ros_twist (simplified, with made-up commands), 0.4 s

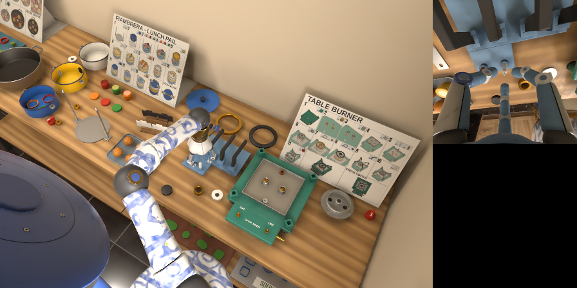R 525 264 941, -1 1 -100, -68 -73 0, 30, tips 0 -24 147, 19 11 146, -20 11 146. Base. Camera -85 -157 2079, 50 29 -81, 50 -86 1

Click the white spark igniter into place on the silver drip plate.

twist: {linear: {x: 0.001, y: 0.000, z: -0.060}, angular: {x: 0.00, y: 0.00, z: 0.00}}
gripper: {position: 0.030}
thumb: {thumb_x: 0.000, thumb_y: 0.000, thumb_z: 0.000}
index: {index_x: 0.000, index_y: 0.000, index_z: 0.000}
middle: {middle_x: 0.000, middle_y: 0.000, middle_z: 0.000}
cmd_vel: {linear: {x: 0.000, y: 0.000}, angular: {z: 0.000}}
